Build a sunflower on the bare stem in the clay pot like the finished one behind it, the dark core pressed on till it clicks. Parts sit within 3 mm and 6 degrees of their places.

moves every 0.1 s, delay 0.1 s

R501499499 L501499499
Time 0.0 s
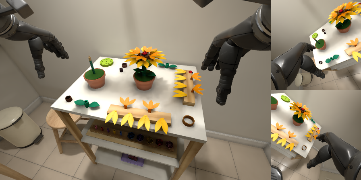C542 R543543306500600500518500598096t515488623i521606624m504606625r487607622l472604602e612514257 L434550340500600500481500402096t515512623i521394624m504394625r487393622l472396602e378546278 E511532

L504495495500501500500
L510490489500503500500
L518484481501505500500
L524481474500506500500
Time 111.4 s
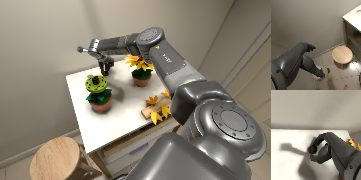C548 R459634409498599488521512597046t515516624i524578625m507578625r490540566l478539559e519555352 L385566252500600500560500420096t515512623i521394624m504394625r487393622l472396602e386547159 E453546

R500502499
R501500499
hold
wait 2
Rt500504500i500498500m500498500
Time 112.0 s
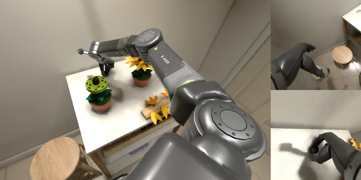C548 R458636410497599488520512597046t515516624i524578625m507578625r490540566l478539559e518556351 L385567252500600500560500420096t515512623i521394624m504394625r487393622l472396602e386547159 E453546

Rt500509500i500492500m500492500
Rt500504500i500495500m500495500
Rt501503500i499500500m500499500r500500499l501500499
Rt501502500i500501500m500501500r500501498l501500498
hold
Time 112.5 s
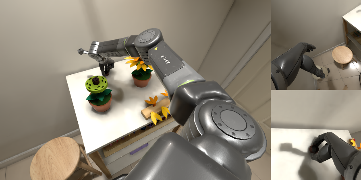C548 R458636409498599488520512597036t515522624i524573625m506573625r490540566l478539559e518556351 L384567252500600500560500420096t515512623i521394624m504394625r487393622l472396602e386547159 E453546

Rt500502500i500499500m500499500r500501498
Rt500503500i500496500m500496500r500500502l500500502
Rt500504500
Rt500499500i500501500m500499500
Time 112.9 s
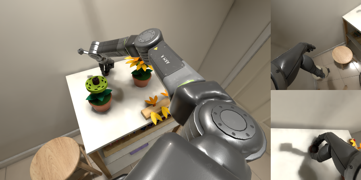C548 R458636410497599488520512597034t515524624i524573625m507572625r490541564l479539558e518556351 L385567252500600500560500420096t515512623i521394624m504394625r487393622l472396602e386547159 E453546

Rt500503499i500501500r500500499l500500499
Rr500500498
Rt500504499i500498500m500499500r500500497l500500498
hold
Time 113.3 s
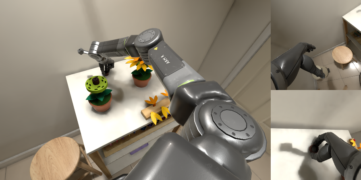C548 R458636410497599488521512597033t515524624i524573625m507572625r490541565l479539559e518556351 L385567252500600500560500420096t515512623i521394624m504394625r487393622l472396602e386547159 E453546

Rl500500499
Rt500502500
R501499499m500498499
hold
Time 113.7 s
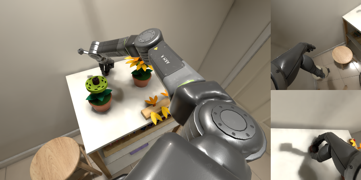C548 R458636410497599488521512597032t515525624i524572625m507572625r490541563l478539557e518556351 L384567252500600500560500420096t515512623i521394624m504394625r487393622l472396602e386547159 E453546

hold
hold
R501493500
R501486498
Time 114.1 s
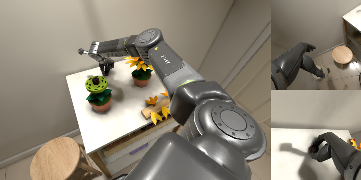C548 R459636409498599488521512597032t515525624i524572625m507571625r490541563l478539557e518556352 L385567252500600500560500420096t515512623i521394624m504394625r487393622l472396602e386547159 E453546

R501477491
R501472483
R503463473
R503458466e520470502
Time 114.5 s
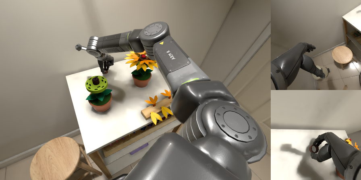C548 R459626405497599489521512597032t515525624i524572625m507571625r490541563l478539557e522551352 L385567252500600500560500420096t515512623i521394624m504394625r487393622l472396602e386547159 E453546

R504455462
R504455460
R504456459
R503457459
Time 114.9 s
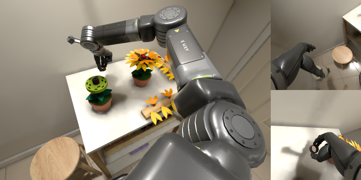C548 R460609390497599489520511597032t515525624i524572625m507571625r490541563l478539557e531539353 L384566252500600500560500420096t515512623i521394624m504394625r487393622l472396602e386547159 E453546

R503459458e510478496
R503459456e507478495
R504461455e507477494
R505464454l500501499
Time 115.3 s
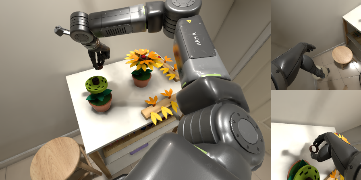C548 R461592373497599489520511597032t515525624i524572625m507571625r490541563l478539557e536530351 L384567252500600500560500420096t515512623i521394624m504394625r487393622l472396602e386547159 E453546

R504468455
R503476457
R503488464
R503499471t501503500
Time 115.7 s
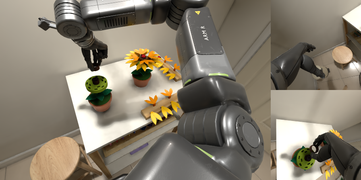C548 R462581356497599489520511597031t515525624i524572625m507571625r490541563l478540556e537524350 L384566252500600500560500420096t515512623i521394624m504394625r487393622l472396602e386547160 E453546

R502508482
R501512490
R501512496
R501510498
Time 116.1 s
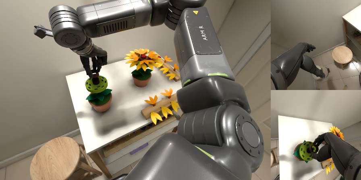C548 R463584349498599489520512597031t516525625i524572625m507571625r490541563l478540556e535524349 L384566252500600500560500420096t515512623i521394624m504394625r487393622l472396602e386547160 E453546

R501506499t500502499
hold
hold
hold
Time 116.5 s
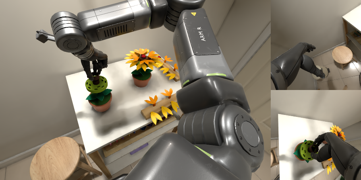C548 R463587348498599488521512597031t516525624i524572625m507571625r490541563l478540556e535525350 L384566252500600500560500420096t515512623i521394624m504394625r487393622l472396602e386547159 E453546

hold
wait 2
R500499498505500500500
R500500496510500501500
R501501493513499501500e489492496
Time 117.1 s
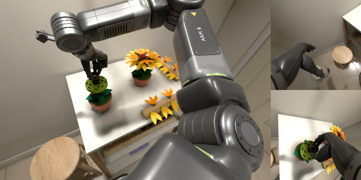C548 R463586348497599490521510597031t516526624i524572625m507571625r490541563l478540556e534525350 L384566252500600500560500420096t515512623i521394624m504394625r487393622l472396602e386547159 E453546

R501502494512500501500
R501503496508500501500
R501504499503500500500
R502503502499500500500
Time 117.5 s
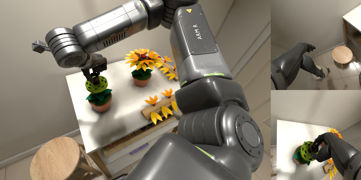C548 R463588347496600506520495598031t516526624i524572625m507571625r490541563l478540556e530522349 L384566252500600500560500420096t515512623i521394624m504394625r487393622l472396602e386547160 E453546

R502501504497500500500
R502500504494500501500
R501500503491500502500
R501500503489500503500t499502500i500498500m500499500
